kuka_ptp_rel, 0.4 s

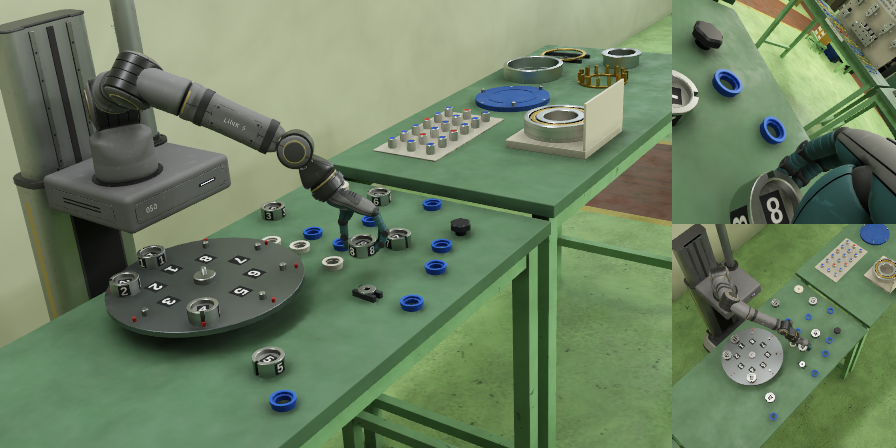R joints 32 64 53 83 -67 25 18, 625 77 65, 0 0 -100, 91 41 0, 44, tips 13 8 105, 20 64 105, 4 65 105. Torso joints 591. Base. Camera 1583 -1091 783, -60 69 -41, 78 62 -9

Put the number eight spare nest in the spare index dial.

PTP_REL {A1 25.81, A2 3.33, A3 15.51, A4 19.31, A5 4.88, A6 6.01, A7 -27.72}
GRIP(29.2)
